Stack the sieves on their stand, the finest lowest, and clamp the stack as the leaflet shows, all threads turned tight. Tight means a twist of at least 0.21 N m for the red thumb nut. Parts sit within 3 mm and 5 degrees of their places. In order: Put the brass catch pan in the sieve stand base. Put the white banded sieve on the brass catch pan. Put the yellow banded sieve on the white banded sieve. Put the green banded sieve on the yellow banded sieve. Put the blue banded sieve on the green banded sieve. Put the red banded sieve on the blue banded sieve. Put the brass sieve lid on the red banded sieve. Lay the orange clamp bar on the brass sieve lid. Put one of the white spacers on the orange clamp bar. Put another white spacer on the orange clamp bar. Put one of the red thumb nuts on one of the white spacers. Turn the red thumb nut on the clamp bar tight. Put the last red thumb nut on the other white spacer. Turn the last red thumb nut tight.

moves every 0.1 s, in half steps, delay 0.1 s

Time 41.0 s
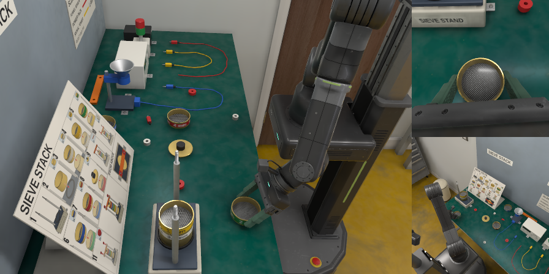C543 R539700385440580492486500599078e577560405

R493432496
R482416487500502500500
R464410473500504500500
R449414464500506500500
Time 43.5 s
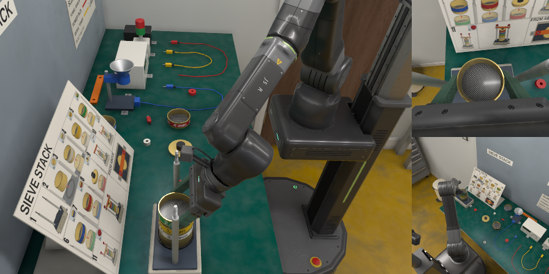C543 R493668362439579498497500600078e561555421

hold
R502498501
hold
R502498501500500500510
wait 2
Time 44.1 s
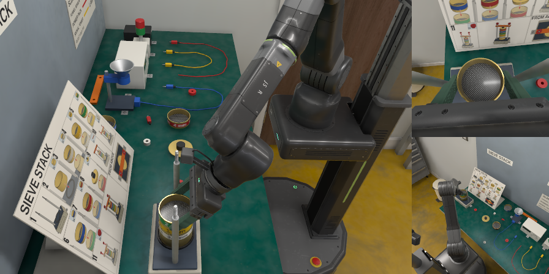C543 R493669361439579498497500600078e561555421

hold
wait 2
R513484504
R531470504
R556460503
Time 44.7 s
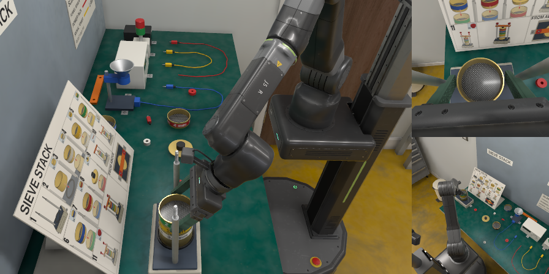C543 R495667362439579498497500600088e563553422

R578460505500498500509
R596464505500490500500
R606468507499482502500
R603470517499478502500
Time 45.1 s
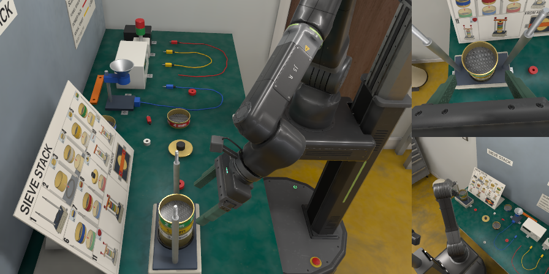C543 R513659362439579495492500600092e576545428

R591470536500480500500
R550476567500488500500
R504484596499500502500
R468490607499508502500
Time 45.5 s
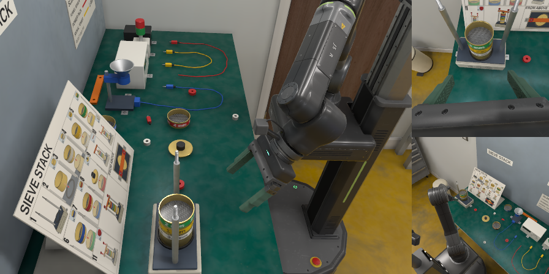C543 R528654369439578488481500598097e584539438

R452494603500512500500
R442498601500514500500
R438500599499516502500
R438498599501518503500
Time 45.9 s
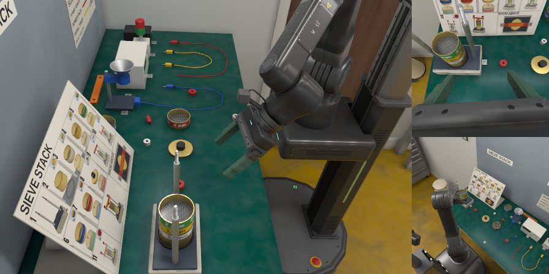C543 R517653394438578492489501599097e584535453

R438498599501518503500
R438498599501518503500
R440498600501518503500
R440498600501518503500
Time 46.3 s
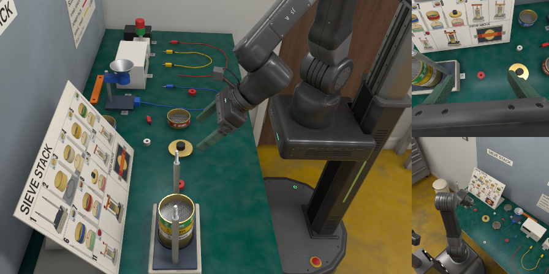C543 R504653415436577501502501600097e582535459

R438498599501518503500
R438498599501518503500
R439498597501516503500
R437500596501514503500
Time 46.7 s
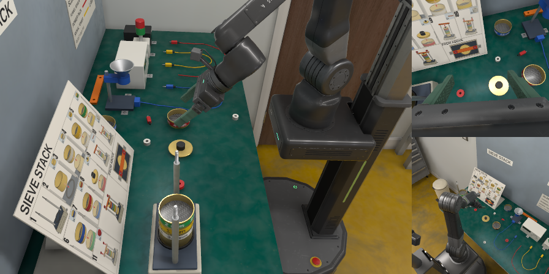C543 R493653434436576508514501599097e580535463

R432506593501514503500
R428514587502514501500
R425524579502510501500
R419536565501506503500
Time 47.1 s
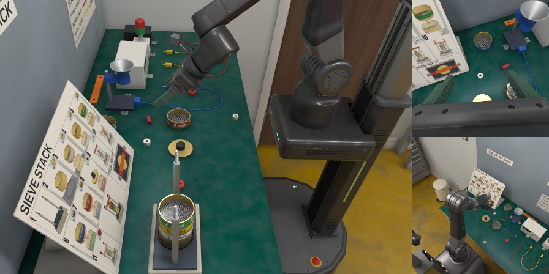C543 R479654454436576515524501597097e571537467

R415550550501502503500
R416562530501496503500
R418572513503492504500
R420578501503490504500
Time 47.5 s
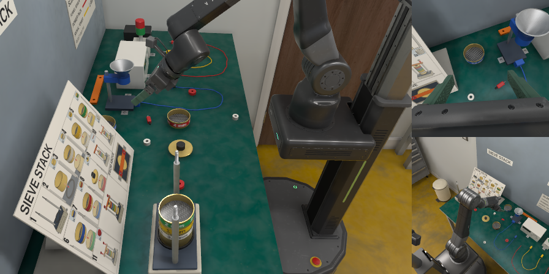C543 R461665465436575516525501597097e552544470

R422578495501490503500
R431574495499492502500
R443566499
R459552498
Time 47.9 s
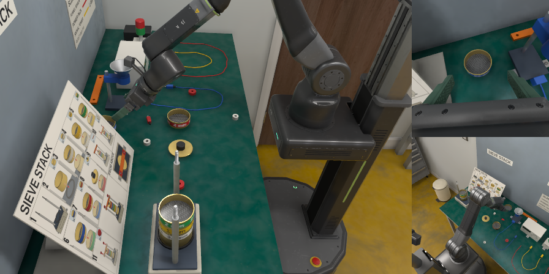C543 R443683466434574512518500598097e529561470

R474534498502498501500
R487516498
hold
hold
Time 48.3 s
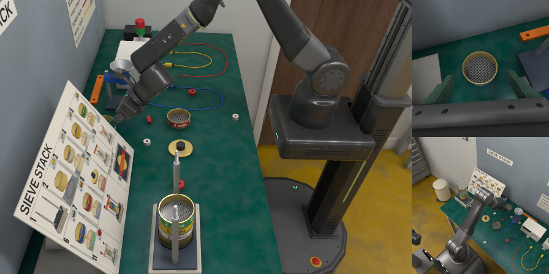C543 R438690466433574512517500599097e525565469

hold
hold
hold
R501500498
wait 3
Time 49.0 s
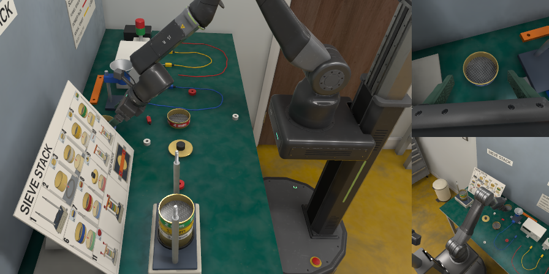C543 R438690465433574512517500598097e525565469

R492510503
R479524506
R470534507
R466534506
R473530505
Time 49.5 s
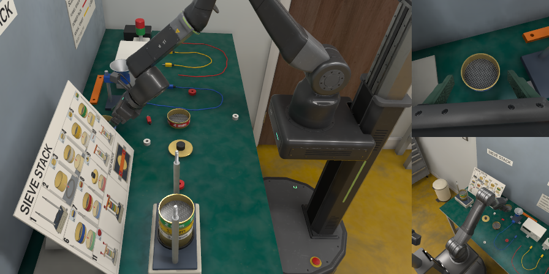C543 R434695466434574512517500598097e520570469

R480522504499500502460
R490510502499500502460
R497502501500500500460
hold
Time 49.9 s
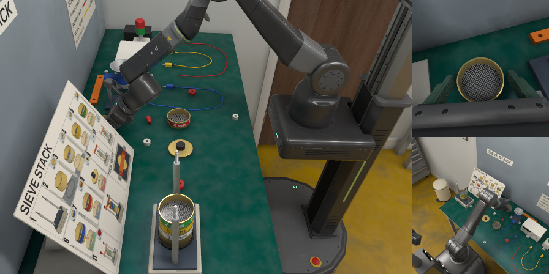C543 R429700467433573512517500598097e516575470

hold
R500500500500500500460
R502500501500500500490
R502500501500500500490
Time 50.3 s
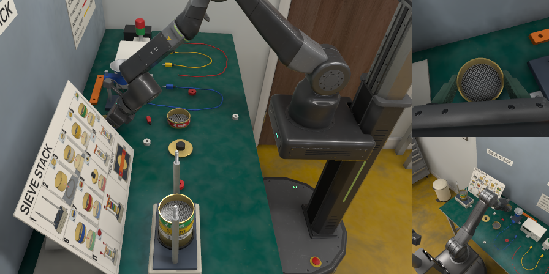C543 R429700467433574512517500598078e516576470

R502500501500500500490
hold
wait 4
R502480501
R504456500
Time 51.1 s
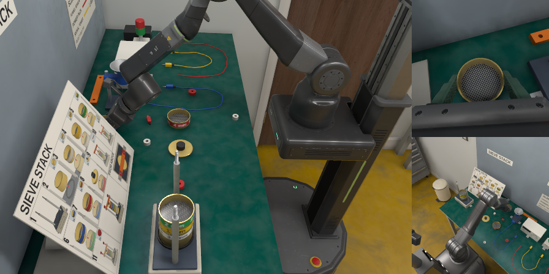C543 R429700467434574512517500598078e516576470

R511428501
R521412502
R537402502499504502500
R552402503499510502500
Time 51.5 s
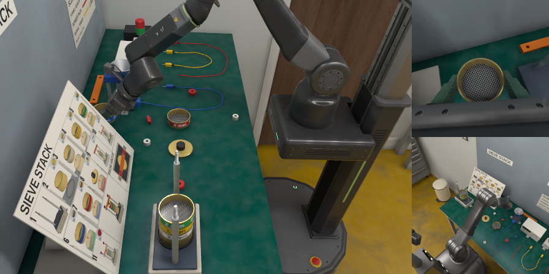C543 R432684468434574512518500598078e523566472

R562406501500510500500
R570412499500510500500
R575418492500510500500
R579422483
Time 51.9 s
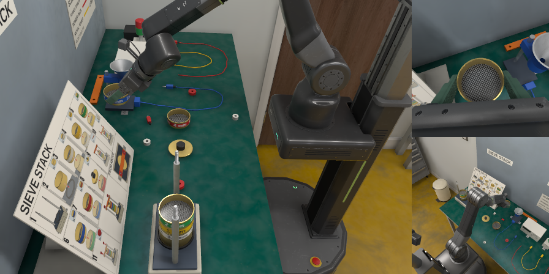C543 R445665467434573517525500597078e541551472

R582430469501504498500
R584440456
R582454442500498500500
R581464431500494500500
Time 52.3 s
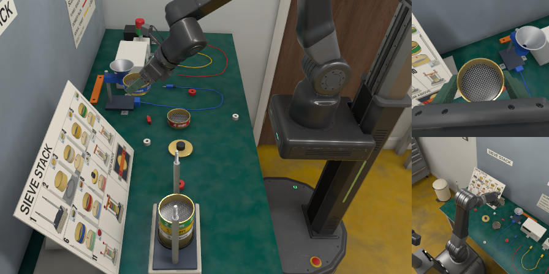C543 R465650458435573518527500596078e565539468

R579478421500490500500
R575488415500488500500
R573496411500488500500
R569498409500486500500
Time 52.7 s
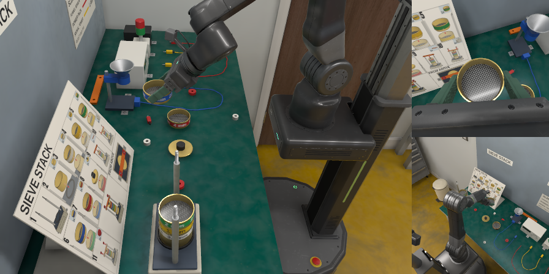C543 R479646443433573514521500598078e575536465

R569500409498484499500
R569500409498484499500
R569500409500484500500
R570500407500484500500
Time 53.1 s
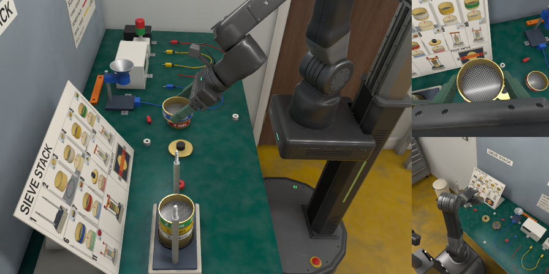C543 R493646423432573507510500600078e582535461

R570500407498484499500
R569500409498482499500
R569500409500482500500
R569500409500482500500
